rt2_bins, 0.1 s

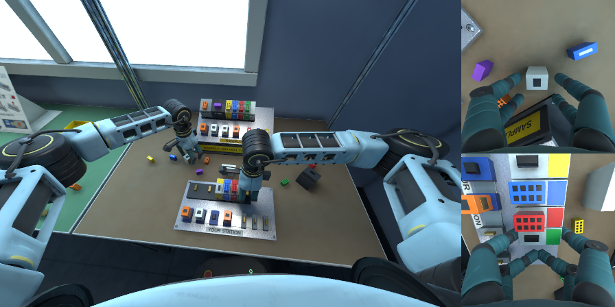R 350 -78 64, 1 1 -100, 98 -17 1, 47, tips 18 -29 130, 19 34 131, -19 5 125, -19 -6 124. L 545 134 27, 0 0 -100, 72 69 0, 46, tips 19 31 131, 19 -31 131, -19 -31 131, -19 30 131. Base. Camera 130 -5 549, 62 -5 -78, -7 -100 0

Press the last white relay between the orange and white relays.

0 128 128 128 128 128 128 181 128 128 128 128 128 128 128 128 128 128 128 128 128 128 128 128 128 128 150 128 128 128 128 128 128 128 128 128 128 128 128 128 128 128
